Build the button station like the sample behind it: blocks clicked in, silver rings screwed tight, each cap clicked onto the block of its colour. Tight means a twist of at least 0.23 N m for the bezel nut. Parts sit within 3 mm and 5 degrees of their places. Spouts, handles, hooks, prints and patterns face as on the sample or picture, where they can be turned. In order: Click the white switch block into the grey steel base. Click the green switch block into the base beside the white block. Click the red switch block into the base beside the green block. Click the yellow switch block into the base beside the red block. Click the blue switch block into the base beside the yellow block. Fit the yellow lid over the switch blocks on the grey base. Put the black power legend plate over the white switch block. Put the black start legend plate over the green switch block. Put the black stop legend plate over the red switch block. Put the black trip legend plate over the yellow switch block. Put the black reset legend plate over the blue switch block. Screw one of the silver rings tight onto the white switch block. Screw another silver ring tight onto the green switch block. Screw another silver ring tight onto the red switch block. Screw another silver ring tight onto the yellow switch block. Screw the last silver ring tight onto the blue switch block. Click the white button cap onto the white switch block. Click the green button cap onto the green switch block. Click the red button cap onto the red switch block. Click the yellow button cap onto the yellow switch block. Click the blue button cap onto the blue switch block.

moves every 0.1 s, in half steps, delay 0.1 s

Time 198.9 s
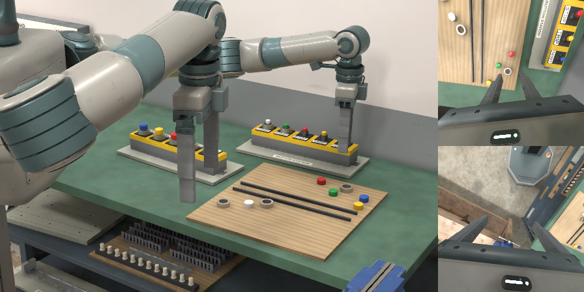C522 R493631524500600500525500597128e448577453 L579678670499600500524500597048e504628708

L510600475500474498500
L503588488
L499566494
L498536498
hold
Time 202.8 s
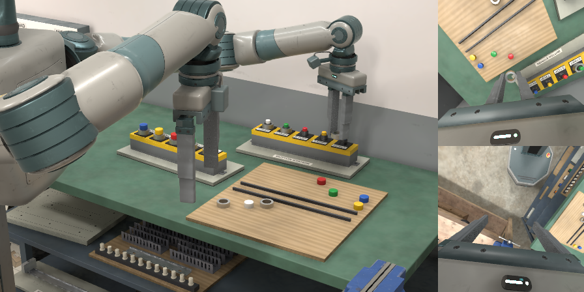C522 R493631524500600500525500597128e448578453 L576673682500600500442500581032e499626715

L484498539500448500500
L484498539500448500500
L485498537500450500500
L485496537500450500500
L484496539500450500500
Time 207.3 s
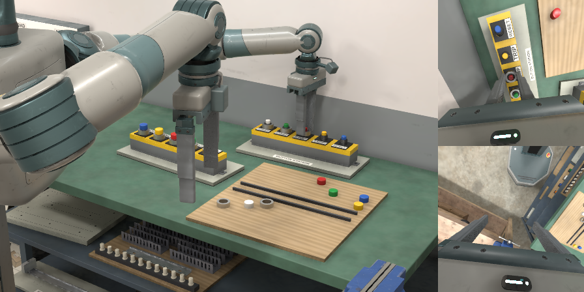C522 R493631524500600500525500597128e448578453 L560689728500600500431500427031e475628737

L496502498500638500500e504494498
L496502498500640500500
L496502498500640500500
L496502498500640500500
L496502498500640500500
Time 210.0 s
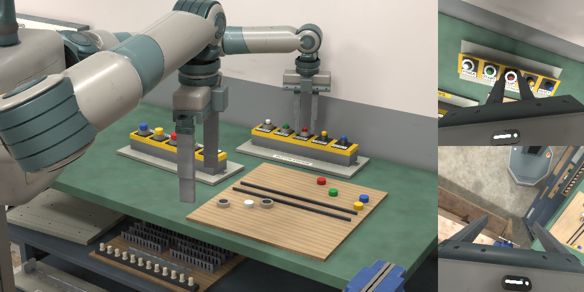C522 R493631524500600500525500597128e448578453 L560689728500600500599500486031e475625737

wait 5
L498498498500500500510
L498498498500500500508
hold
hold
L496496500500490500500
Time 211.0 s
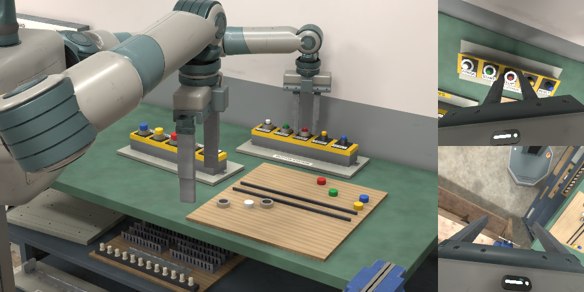C522 R493631524500600500525500597128e448578453 L561689728500600500599500485039e475625737

L496496500500452500500
L496500498500410500500
L496500498500380500500
L496500498500368500500
L498496500500364500500
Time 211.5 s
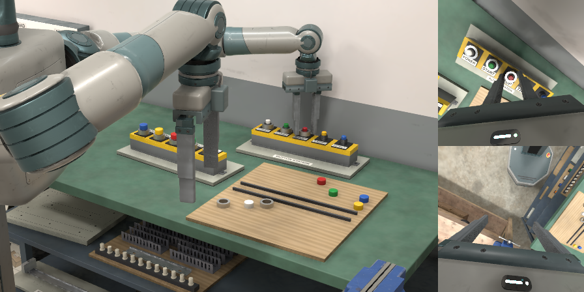C522 R493631524500600500525500597128e448578453 L560689728500600500597500525039e475626737

L498496498502362500500
L498496498502362500500e507502495
L496498498500362500500
L496496498500362500500
L496496500500362500500
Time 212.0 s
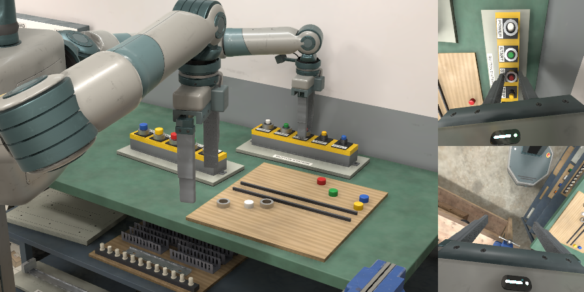C522 R493631524500600500525500597128e448578453 L560689728500600500533500595039e475627737

L498496500500362500500
L498498500500362500500
L498496498500362500500
L498496498500362500500e504500496
L496496498500362500500
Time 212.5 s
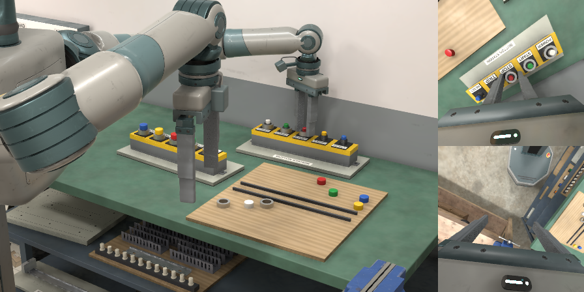C522 R493631524500600500525500597128e448578453 L560689728500600500439500579039e476628737

L498496498500362500500
L498496498500362500500
L498496498500362500500
L496498498500362500500
L496496500502372500500
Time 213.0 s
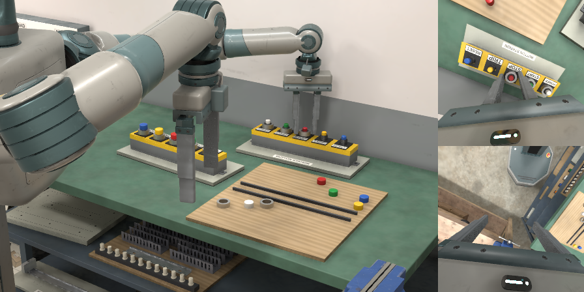C522 R493631524500600500525500597128e448578453 L560689728500600500402499482039e476628737

L496496500502410500500
hold
L498498498500484498500
L498498498500496498461
hold
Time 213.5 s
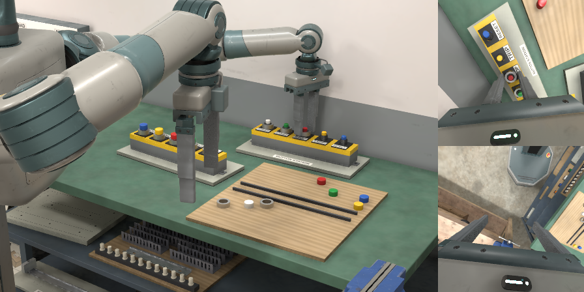C522 R493631524500600500525500597128e448578453 L560689728500600500422500437039e475629737

hold
hold
L496496498500510500500
L496496498500548500500
L496496498500590500500e508494497
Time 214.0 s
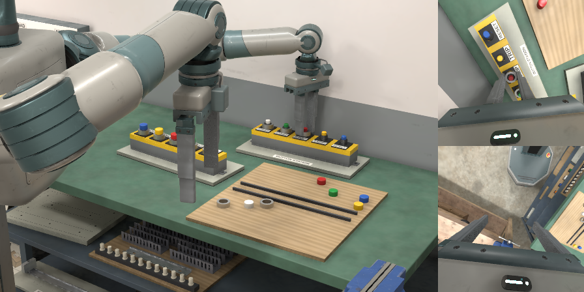C522 R493631524500600500525500597128e448578453 L560689728500600500420500439032e475629737

L496496498500622500500
L496496498500634500500
L496498498500638500500
L496498498500638500500
L496498498500638500500
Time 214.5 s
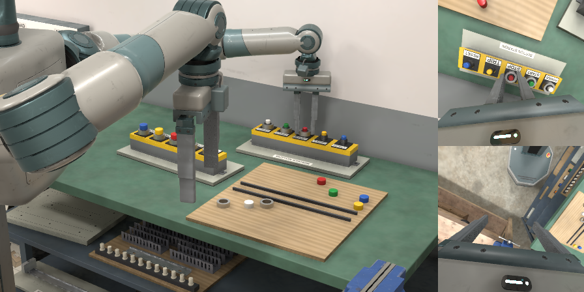C522 R493631524500600500525500597128e448578453 L560689728500600500402500521032e475628737

L498498498500638500500
L498498498500638500500
L498498498500638500500e506494497
L498498498500638500500
L498498498500638500500
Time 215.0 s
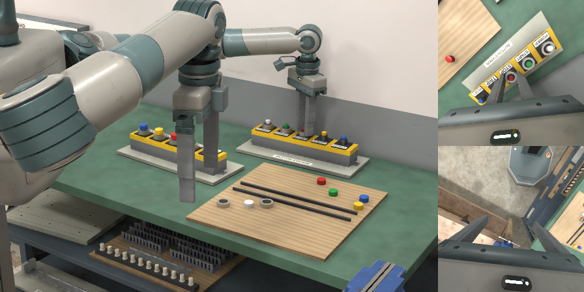C522 R493631524500600500525500597128e448578453 L560689728500600500464500593032e475627737

L498498498500638500500
L498498498500638500500
L498498498500638500500
L498498498500638500500
L498498496500638500500
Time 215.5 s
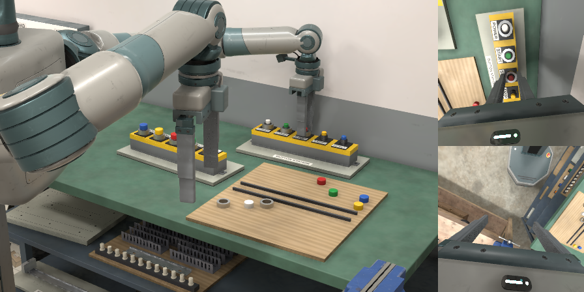C522 R493631524500600500525500597128e448578453 L560689729500600500559500581032e475627737

L498498496500638500500e502494498
L498498496500638500500
L498498496500628500500
L496498496500590500500
hold
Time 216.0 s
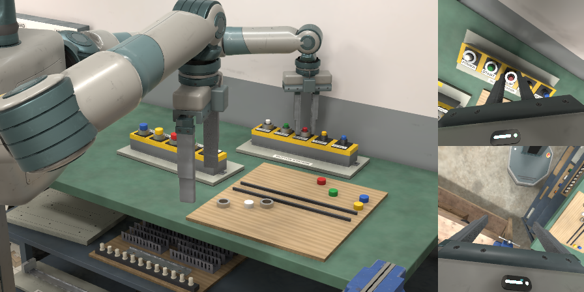C522 R493631524500600500525500597128e448578453 L560689729500600500600500498032e475626737

hold
L496496496500504500500
hold
L496496498
hold
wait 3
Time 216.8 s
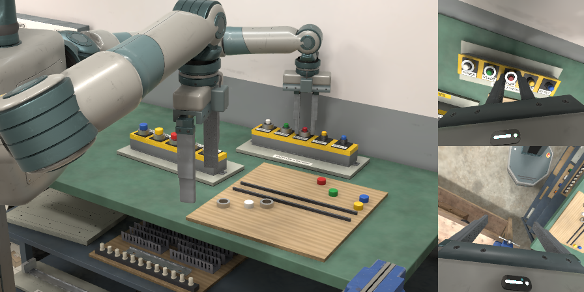C522 R493631524500600500525500597128e448578453 L560689729500600500599500485032e475625737

L496496498500500500500
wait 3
L496496498500498500510
L496496498500498500507
hold
hold
L498498500500486500500
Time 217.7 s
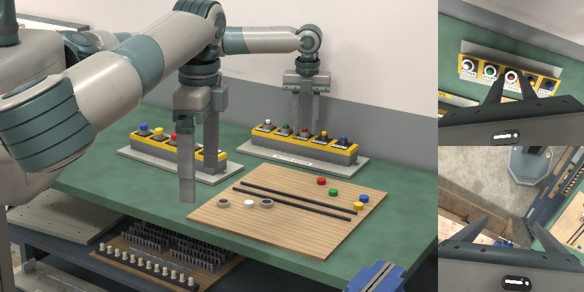C522 R493631524500600500525500597128e448578453 L560689728500600500599500485039e475625737

L498498498500446500500
L498498498500406500500
L496496498500378500500
L496496498500366500500
L498496498500362500500
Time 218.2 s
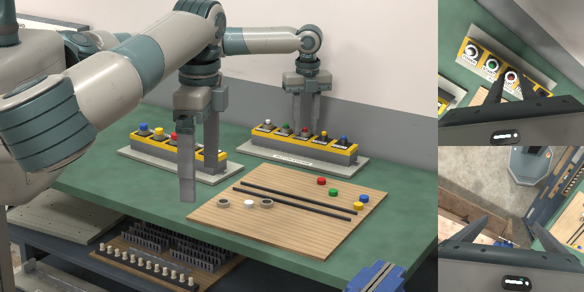C522 R493631524500600500525500597128e448578453 L560689728500600500596500527039e475626737

L498496498500362500500
L498498498500362500500e509502495
L496498498500362500500
L496496498500362500500
L496496500500362500500
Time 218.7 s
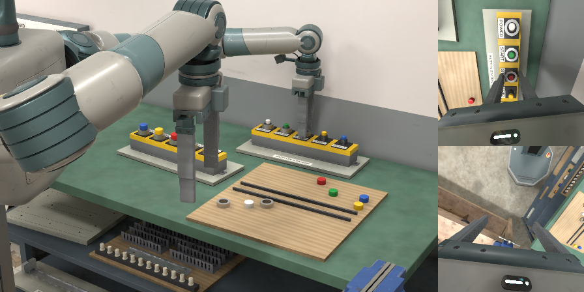C522 R493631524500600500525500597128e448578453 L560689728500600500530500595039e475627737

L498496500500362500500
L498498500500362500500
L498496498500362500500
L498496498500362500500e509502495
L498496498500362500500
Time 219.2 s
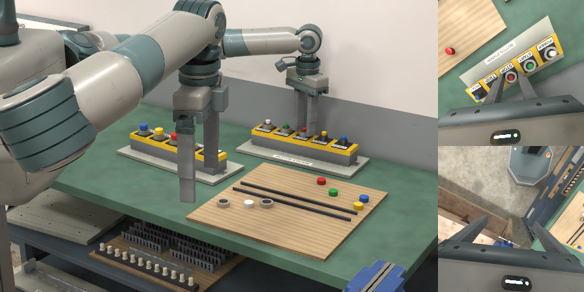C522 R493631524500600500525500597128e448578453 L560689728500600500429500571039e475628737

L498496498500362500500
L496498498500362500500
L496498498500362500500
L496496500500362500500
L498496500500376500500e504502496
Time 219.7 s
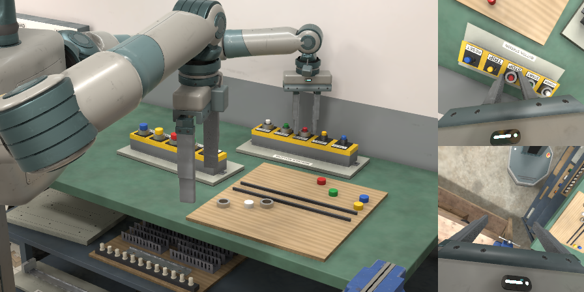C522 R493631524500600500525500597128e448578453 L560689728500600500401500489039e476628737

L498496498500416500500
hold
hold
L496496500500496500461
hold
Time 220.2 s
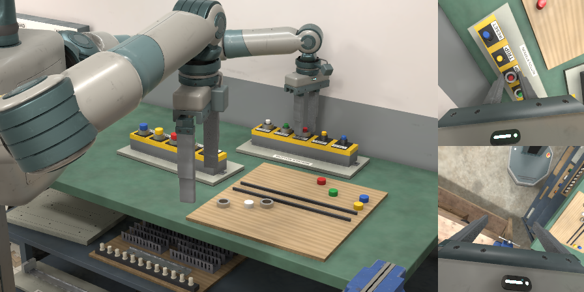C522 R493631524500600500525500597128e448578453 L560689728500600500422499438039e476628737

hold
hold
L496498498500514500500
L496498498500552500500
L496498498500594500500
L496498498500624500500
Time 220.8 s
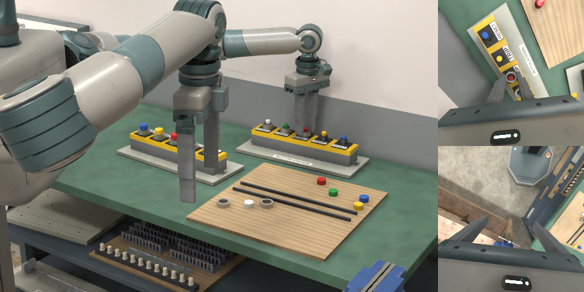C522 R493631524500600500525500597128e448578453 L560689728500600500417500444032e476628737

L496498498500636500500
L496498498500638500500
L496498498500638500500
L496498500500638500500e504494498
L496498498500638500500
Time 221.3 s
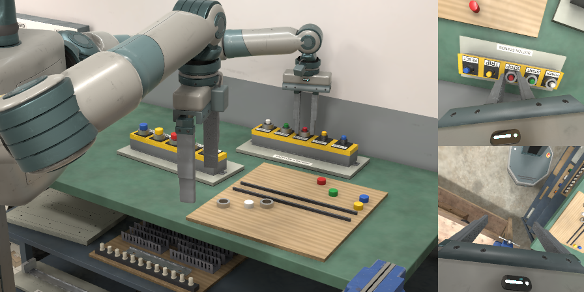C522 R493631524500600500525500597128e448578453 L560689728500600500409500542032e475628737

L498498498500638500500
L498498498500638500500
L498498498500638500500
L498498498500638500500
L498498498500638500500
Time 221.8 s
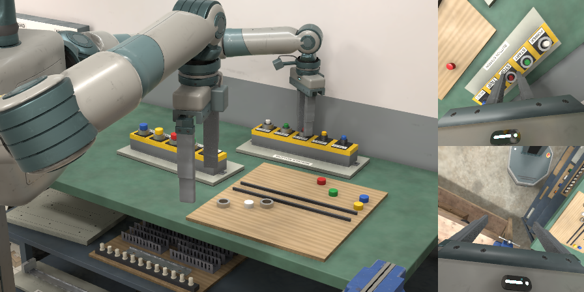C522 R493631524500600500525500597128e448578453 L560689728500600500476500597032e475627737

L498498498500638500500
L498498498500638500500e502494498
L498498498500638500500
L498498498500638500500
L498498496500638500500
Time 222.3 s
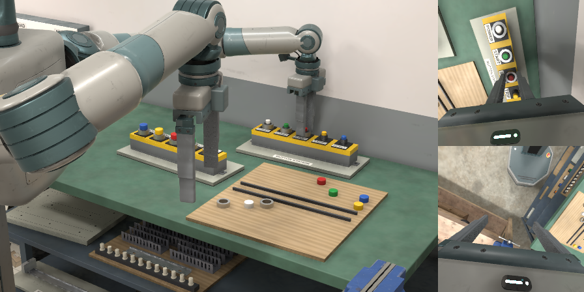C522 R493631524500600500525500597128e448578453 L560689729500600500568500573032e475626737

L498498496500638500500
L496498496500624500500
L496498496500586500500
hold
hold
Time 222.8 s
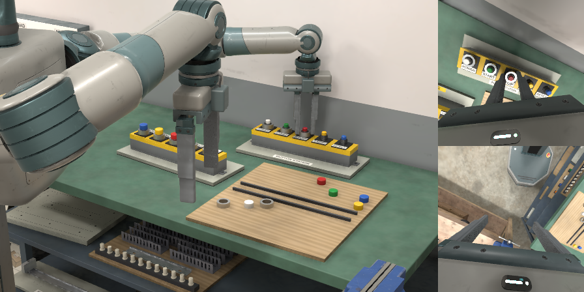C522 R493631524500600500525500597128e448578453 L560689729500600500600500492032e475626737

hold
hold
L498496498500500500500
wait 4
L498496498500500500500
hold
hold
hold
L498496498500500500510
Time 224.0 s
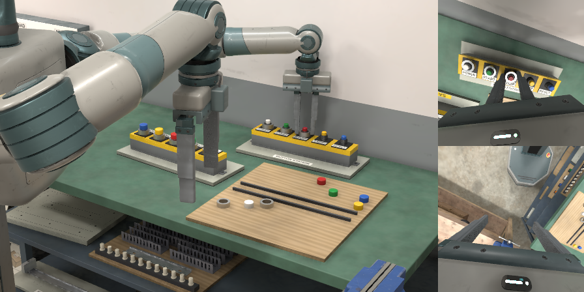C522 R493631524500600500525500597128e448578453 L560689729500600501599500484032e475626737

L498496498500500500508
hold
L496498500
L496498500500482500500
L496498498500440500500
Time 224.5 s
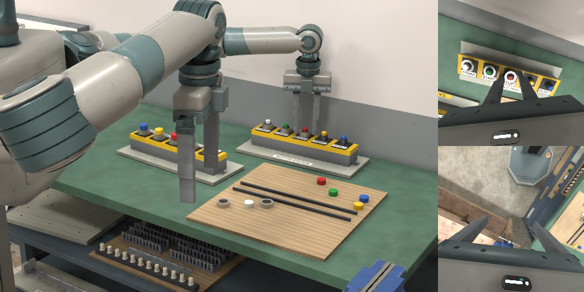C522 R493631524500600500525500597128e448578453 L561689728500600501599500484040e476626737

L496498498500400500500
L496498496500374500500
L496496498500366500500
L498496498500364498500
L498496498500362498500
